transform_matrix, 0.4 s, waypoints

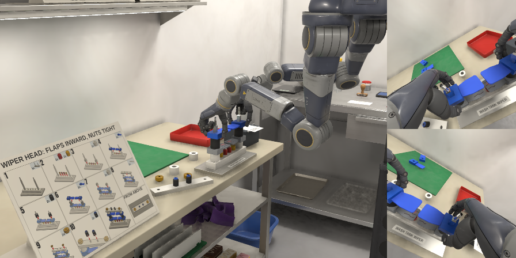R 519 -144 1026, 0 19 -98, 100 0 0, 54, tips 15 12 124, 23 81 126, 6 81 125, -10 41 66, -21 39 60. L 519 37 1026, 0 -19 -98, -100 0 0, 54, tips 15 -12 125, 24 -81 125, 6 -81 126, -10 -40 66, -21 -39 60. Base. Camera -316 1422 1509, 54 -80 -28, -83 -56 0
right matrix: -0.001 1.000 -0.003 0.519 0.982 0.002 0.190 -0.144 0.190 -0.003 -0.982 1.026; gripper: 0.054; thumb: 0.015 0.012 0.124; index: 0.023 0.081 0.126; middle: 0.006 0.081 0.125; ring: -0.010 0.041 0.066; little: -0.021 0.039 0.060
left matrix: 0.004 -1.000 0.002 0.519 -0.981 -0.004 -0.192 0.037 0.192 -0.001 -0.981 1.026; gripper: 0.054; thumb: 0.015 -0.012 0.125; index: 0.024 -0.081 0.125; middle: 0.006 -0.081 0.126; ring: -0.010 -0.040 0.066; little: -0.021 -0.039 0.060
base: 0.000 0.000 0.000

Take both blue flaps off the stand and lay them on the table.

right gripper: 0.043; thumb: 0.015 0.017 0.125; index: 0.023 0.076 0.126; middle: 0.006 0.076 0.125; ring: -0.010 0.041 0.065; little: -0.021 0.039 0.059
left matrix: 0.003 -1.000 0.002 0.519 -0.981 -0.004 -0.192 0.037 0.192 -0.001 -0.981 1.026; gripper: 0.043; thumb: 0.015 -0.017 0.125; index: 0.024 -0.076 0.125; middle: 0.006 -0.074 0.126
